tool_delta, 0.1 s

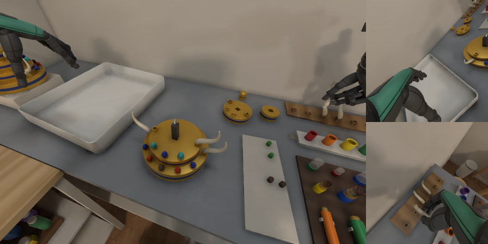R 504 302 414, -31 90 30, 92 36 -13, 6, tips 15 36 124, 23 56 125, 6 58 125, -10 42 56, -22 42 51. L -326 183 347, 0 100 0, -57 0 -82, 96, tips 15 12 123, 21 -106 124, 4 -106 125, -13 -107 122, -28 -104 102. Base. Head -3 31. Camera 406, 1 72 70, 100 -1 0

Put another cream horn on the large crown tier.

R493445515502498495494t502518493i498491496m500491496r500500500l501499500 L500500500 B500500500
